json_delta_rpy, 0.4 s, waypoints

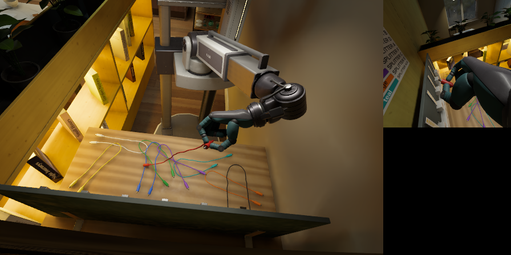R 673 -102 474, 57 -53 -62, -68 -74 0, 0, tips 17 36 105, 19 56 104, 7 33 70, -8 29 64, -17 31 56. Base. Camera 907 -211 899, -57 15 -81, 12 99 9

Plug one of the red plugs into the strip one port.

{"arm": {"position": {"x": -50.0, "y": 135.8, "z": -2.9}, "rotation": {"roll": 3.5, "pitch": 3.4, "yaw": 21.6}, "thumb": {"thumb_x": 2.3, "thumb_y": 17.8, "thumb_z": -13.1}, "index": {"index_x": 4.0, "index_y": -18.0, "index_z": -15.0}, "middle": {"middle_x": 0.0, "middle_y": 0.1, "middle_z": 0.0}, "ring": {"ring_x": -0.4, "ring_y": 0.3, "ring_z": -1.2}, "little": {"little_x": 0.6, "little_y": 0.0, "little_z": 0.7}}}
